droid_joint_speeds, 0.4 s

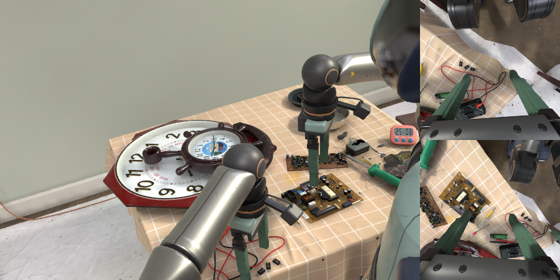R joints 75 81 -58 137 -78 104 -123, 281 -301 690, 0 0 -100, 1 100 0, 78. L joints 86 3 -84 98 87 -96 93, 343 -57 638, 0 -1 -100, 2 100 -1, 80. Torso joints 26. Camera 115 408 1247, 44 -72 -53, -89 -44 -14

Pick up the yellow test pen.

[-0.09, -0.09, -0.07, -0.16, -0.18, -0.06, 0.18, 0.69, -0.20, 0.36, 0.13, 0.42, -0.24, 0.51, -1.24, 0.00, 0.000]
